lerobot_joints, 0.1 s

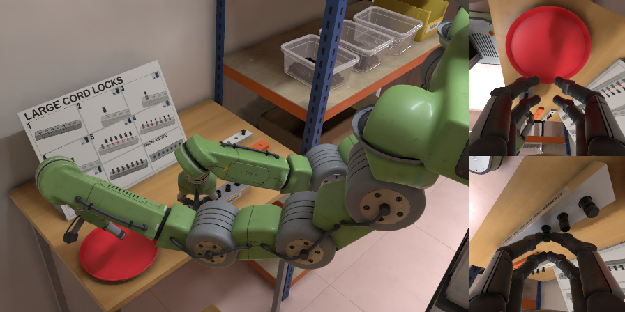R joints -43 32 14 63 98 140 122, 540 84 65, 27 -34 -90, 79 62 0, 7, tips 18 -12 146, 18 12 146, -18 5 146, -18 -6 145. L joints 23 35 23 51 143 154 -74, 606 303 105, 3 -45 -89, 100 7 0, 21, tips 18 19 146, 18 -19 146, -18 -18 146, -18 19 147. Torso joints 676. Base. Camera -24 780 943, 42 -64 -64, -81 -58 4
{"right_j1.pos": -43.2, "right_j2.pos": 31.9, "right_j3.pos": 13.9, "right_j4.pos": 63.2, "right_j5.pos": 98.3, "right_j6.pos": 140.4, "right_j7.pos": 121.7, "right_grip.pos": 6, "right_thumb_x.pos": 18.3, "right_thumb_y.pos": -11.5, "right_thumb_z.pos": 146.1, "right_index_x.pos": 18.4, "right_index_y.pos": 11.7, "right_index_z.pos": 146.2, "right_middle_x.pos": -18.4, "right_middle_y.pos": 4.6, "right_middle_z.pos": 145.5, "right_ring_x.pos": -18.4, "right_ring_y.pos": -5.6, "right_ring_z.pos": 145.4, "left_j1.pos": 22.8, "left_j2.pos": 35.4, "left_j3.pos": 22.9, "left_j4.pos": 50.5, "left_j5.pos": 143.2, "left_j6.pos": 153.9, "left_j7.pos": -73.5, "left_grip.pos": 17, "left_thumb_x.pos": 18.3, "left_thumb_y.pos": 18.5, "left_thumb_z.pos": 146.1, "left_index_x.pos": 18.4, "left_index_y.pos": -18.9, "left_index_z.pos": 146.2, "left_middle_x.pos": -18.4, "left_middle_y.pos": -18.4, "left_middle_z.pos": 146.4, "left_ring_x.pos": -18.4, "left_ring_y.pos": 18.8, "left_ring_z.pos": 146.6, "t1.pos": 675.6, "forward.pos": 0.0, "left.pos": 0.0, "turn_left.pos": 0.0}

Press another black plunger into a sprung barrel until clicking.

{"right_j1.pos": -43.2, "right_j2.pos": 31.5, "right_j3.pos": 13.7, "right_j4.pos": 63.5, "right_j5.pos": 98.8, "right_j6.pos": 139.8, "right_j7.pos": 121.6, "right_grip.pos": 0, "right_thumb_x.pos": 18.4, "right_thumb_y.pos": 4.7, "right_thumb_z.pos": 138.6, "right_index_x.pos": 18.4, "right_index_y.pos": -11.8, "right_index_z.pos": 133.6, "right_middle_x.pos": -18.4, "right_middle_y.pos": -17.0, "right_middle_z.pos": 132.8, "right_ring_x.pos": -18.4, "right_ring_y.pos": 16.0, "right_ring_z.pos": 132.8, "left_j1.pos": 22.8, "left_j2.pos": 35.6, "left_j3.pos": 22.6, "left_j4.pos": 50.4, "left_j5.pos": 143.3, "left_j6.pos": 153.7, "left_j7.pos": -73.4, "left_grip.pos": 17, "left_thumb_x.pos": 18.3, "left_thumb_y.pos": 19.1, "left_thumb_z.pos": 146.0, "left_index_x.pos": 18.4, "left_index_y.pos": -19.1, "left_index_z.pos": 146.3, "left_middle_x.pos": -18.4, "left_middle_y.pos": -18.2, "left_middle_z.pos": 146.7, "left_ring_x.pos": -18.4, "left_ring_y.pos": 18.9, "left_ring_z.pos": 146.6, "t1.pos": 675.4, "forward.pos": -0.1, "left.pos": -0.1, "turn_left.pos": 0.0}
